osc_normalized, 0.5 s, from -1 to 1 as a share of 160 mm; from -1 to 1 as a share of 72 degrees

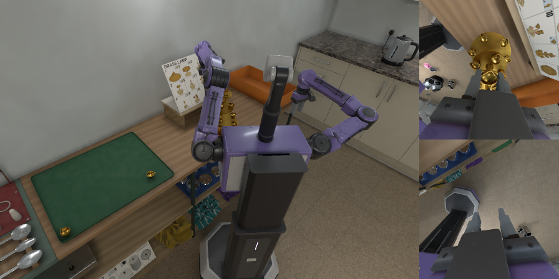R 456 -309 1029, 0 0 -100, 42 -91 0, 42. L 557 183 1128, -2 -20 -98, 100 -9 0, 36. Base. Camera -675 296 1832, 74 -8 -67, -7 -100 4

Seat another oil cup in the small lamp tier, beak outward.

[0.000, 0.000, 0.000, 0.000, 0.000, 0.000, 0.10, 0.022, -0.082, 0.003, 0.000, 0.000, 0.000, 1.00, 0.000, 0.000, 0.000]
